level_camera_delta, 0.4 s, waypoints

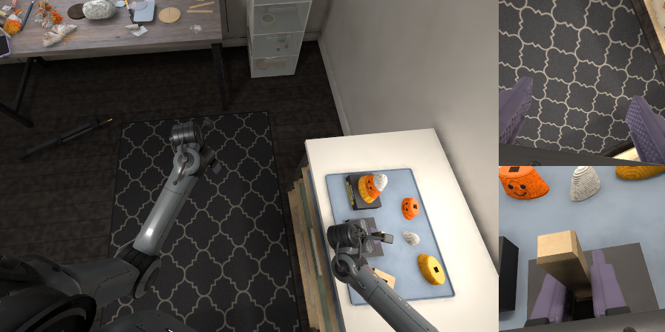R 417 827 70, 75 66 7, 9 0 -100, 21. L -155 781 321, 7 100 5, 82 -3 -57, 94. Base. Camera 901, 0 93 36, 100 0 0

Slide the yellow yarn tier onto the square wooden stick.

R500499500500500500518 L500500500 B500500500
